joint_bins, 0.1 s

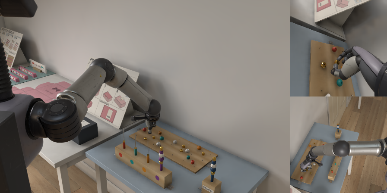R joints 107 5 -35 79 -73 42 70, 571 -336 30, 0 0 -100, 99 17 0, 6, tips 14 25 91, 15 50 92, 5 37 59, -8 34 53. Torso joints 786. Base. Camera -625 -527 764, 90 16 -41, 17 -99 -1

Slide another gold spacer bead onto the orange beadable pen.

139 126 125 148 135 130 119 15 128 128 128 128 128 128 128 128 128 128 128 128 128 128 128 128
